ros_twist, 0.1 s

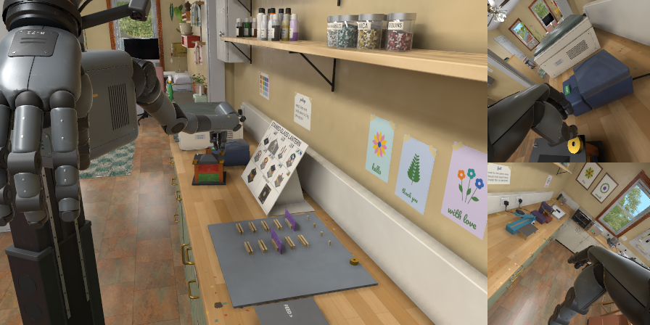R 478 -500 530, -1 0 -100, 50 -87 0, 96, tips 17 -13 122, 29 106 123, 6 107 125, -18 107 121. L 54 879 125, 0 1 -100, 71 -71 0, 21, tips 17 -30 123, 25 -68 124, 6 -68 125, -13 -40 66. Base. Camera 739 -763 660, -31 89 -32, 95 33 0

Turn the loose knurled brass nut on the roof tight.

right_twist: {linear: {x: -0.003, y: -0.003, z: 0.001}, angular: {x: 0.00, y: 0.00, z: 0.00}}
right_gripper: {position: 0.096}
right_thumb: {thumb_x: 0.000, thumb_y: 0.000, thumb_z: 0.000}
right_index: {index_x: 0.000, index_y: 0.000, index_z: 0.000}
right_middle: {middle_x: 0.000, middle_y: 0.000, middle_z: 0.000}
right_ring: {ring_x: 0.000, ring_y: 0.000, ring_z: 0.000}
left_twist: {linear: {x: 0.042, y: -0.032, z: -0.001}, angular: {x: 0.00, y: 0.00, z: 0.00}}
left_gripper: {position: 0.025}
left_thumb: {thumb_x: 0.000, thumb_y: 0.000, thumb_z: 0.000}
left_index: {index_x: 0.000, index_y: 0.000, index_z: 0.000}
left_middle: {middle_x: 0.000, middle_y: 0.000, middle_z: 0.000}
left_ring: {ring_x: 0.000, ring_y: 0.000, ring_z: 0.000}
cmd_vel: {linear: {x: 0.000, y: 0.000}, angular: {z: 0.00}}
